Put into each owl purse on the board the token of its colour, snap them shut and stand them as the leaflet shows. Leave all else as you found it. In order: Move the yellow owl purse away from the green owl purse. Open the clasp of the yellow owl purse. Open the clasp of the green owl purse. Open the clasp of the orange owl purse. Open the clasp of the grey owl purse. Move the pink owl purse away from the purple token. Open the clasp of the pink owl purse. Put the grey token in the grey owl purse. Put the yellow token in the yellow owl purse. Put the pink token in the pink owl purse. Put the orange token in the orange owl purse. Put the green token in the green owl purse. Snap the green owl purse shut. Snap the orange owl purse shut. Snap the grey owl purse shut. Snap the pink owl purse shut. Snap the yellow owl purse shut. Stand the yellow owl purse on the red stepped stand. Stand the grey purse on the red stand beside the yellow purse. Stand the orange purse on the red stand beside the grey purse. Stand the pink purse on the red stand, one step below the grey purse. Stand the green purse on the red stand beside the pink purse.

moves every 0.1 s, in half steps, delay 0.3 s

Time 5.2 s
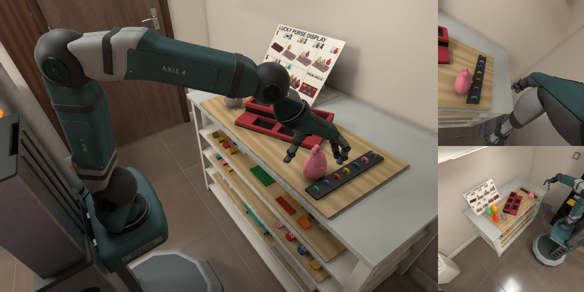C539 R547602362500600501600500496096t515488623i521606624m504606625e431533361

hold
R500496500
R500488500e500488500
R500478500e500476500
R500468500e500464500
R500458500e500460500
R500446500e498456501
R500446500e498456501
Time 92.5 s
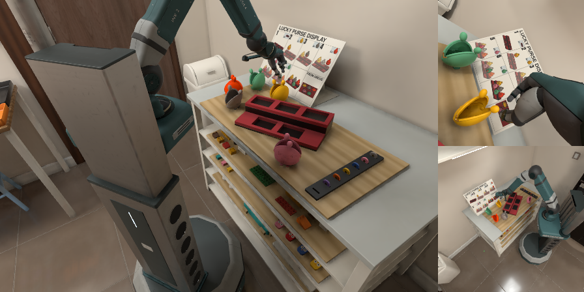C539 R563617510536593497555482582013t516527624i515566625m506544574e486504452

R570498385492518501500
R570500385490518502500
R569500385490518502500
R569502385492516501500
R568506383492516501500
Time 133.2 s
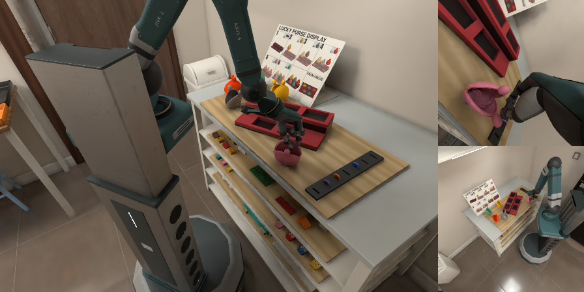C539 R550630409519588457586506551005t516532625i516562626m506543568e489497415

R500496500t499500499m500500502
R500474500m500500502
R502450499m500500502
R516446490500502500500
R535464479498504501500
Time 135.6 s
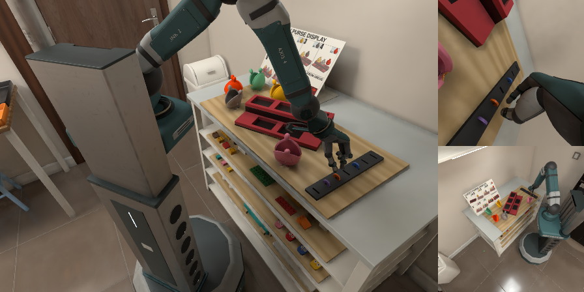C539 R581640390512588453589511544005t515532624i516561626m506543574e506513407

R498534501
R498520501
hold
hold
hold
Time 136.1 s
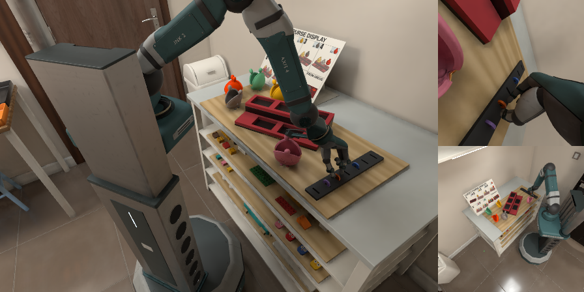C539 R580648390512588453589511544010t515529624i515564626m506543575e510519406

Rt500504500i500494500
hold
Rt500504500i500494500
Rt500504500i501494500
Ri501494500
Rt500503500i501493499
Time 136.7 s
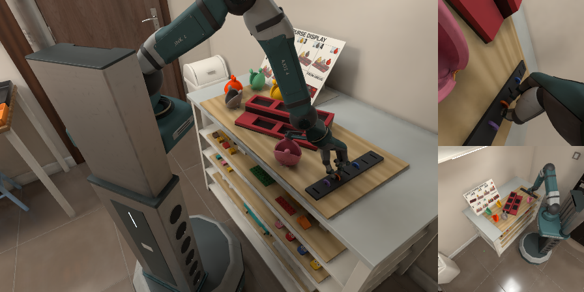C539 R580648390512588453589511544004t515532624i516559626m506543575e510519406

Rt500504500i500498499
Rt500504500
Rt500504500
Rt500502499i501494498m500500499
Rt501506498i502488497m500500497
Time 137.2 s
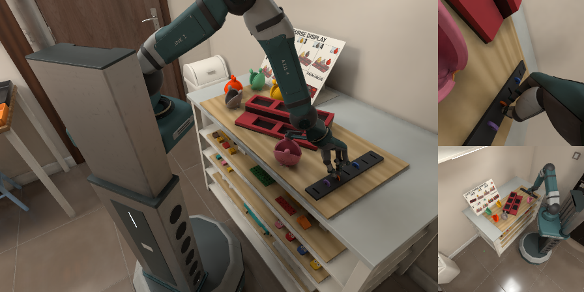C539 R581648390512588453589511544000t515537624i516556626m506543575e510519406

Rt501510496i503484495
Rt501511496m500500497
R499490498t501512496i502485494m500500497
R497470499m500500497
R492448512500498500500m500500497
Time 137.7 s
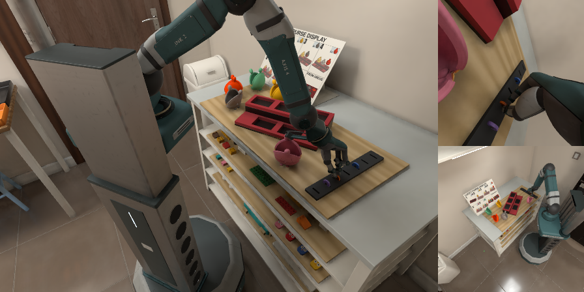C539 R581648390512588453589511544000t515538624i517554626m506543571e510519406

R479434535500494500500m500500497
R467430561501488502500
R456428582499482503500t502512496m500500497
R450426595499480503500
R446424601501478502500
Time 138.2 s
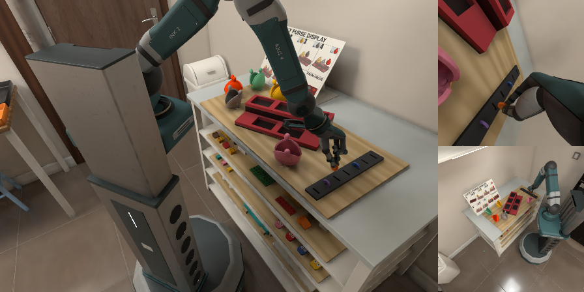C539 R577635397514588454587511547000t515538624i516553626m506544567e502508410

R446424601501478502500m500501498
R446426603501476502500
R445430606501476502500
R443440611501474504500
R440454616501470504500
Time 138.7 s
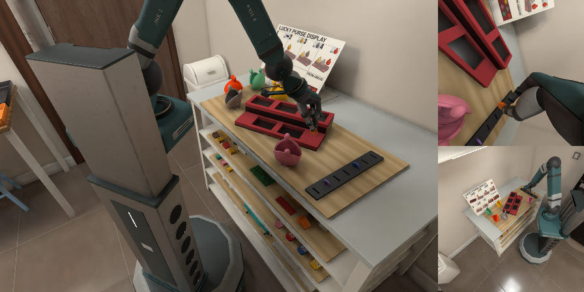C539 R564616421522587457576512564000t515538624i516553626m506544564e482493420

R438470621499468503500
R435484624501466502500
R433496625501466502500
R434500627501464502500
R432502627499464503500
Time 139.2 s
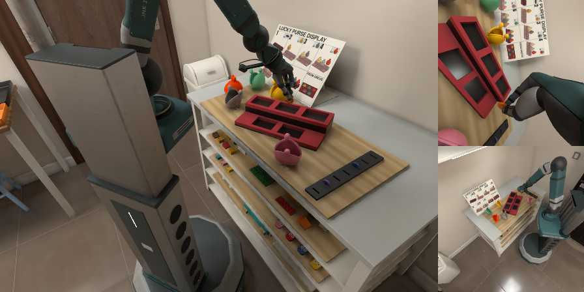C539 R549605450532588463557514581000t515538624i516553626m506545563e465486426

R432500627499464503500
R431500630501464502500
R431504630501466502500
R430508628501466502500
R430512628501466502500
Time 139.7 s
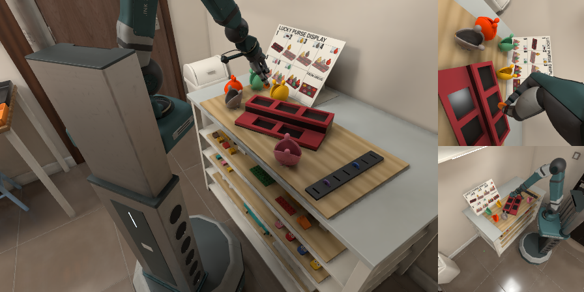C539 R533605481540588474529515595000t515538624i516553626m506545563e461486433

R429518626501468502500
R429526626499470503500t503512496i502487495
R429530626499470503500
R430530622501472502500
R431528619500474500500
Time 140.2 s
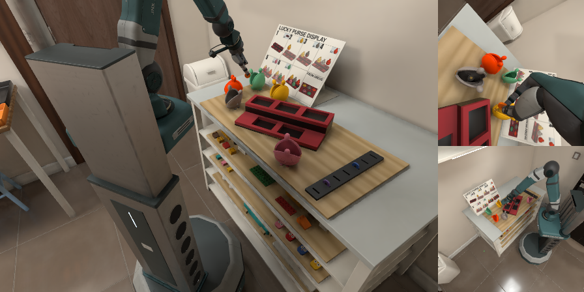C539 R516610515545588486498517599000t515538624i516553626m506545563e462489446

R439524606500478500500
R448522585500484500500
R463516561503488501500
R474510539
R485504523502496499500
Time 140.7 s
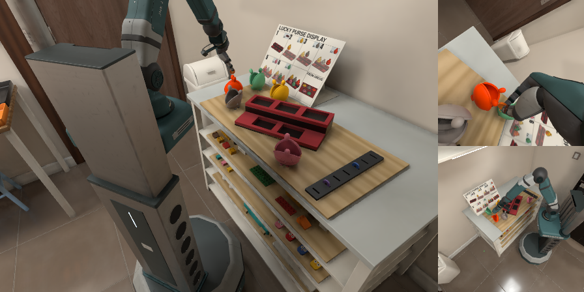C539 R502616540547588493479518596000t515538624i516553626m506545563e462497462

hold
hold
hold
R501518502
R503538501
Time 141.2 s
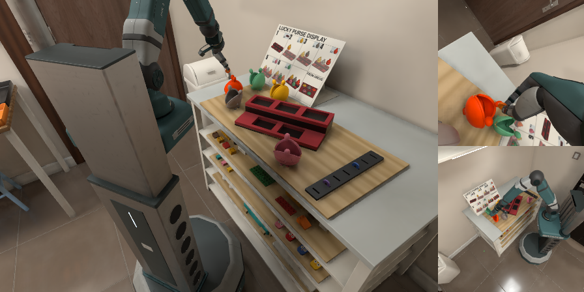C539 R500617544547588495477517596000t515538624i516553626m506545563e461499465

R503552501
R502554499
R499546498
R500536500
R500518500
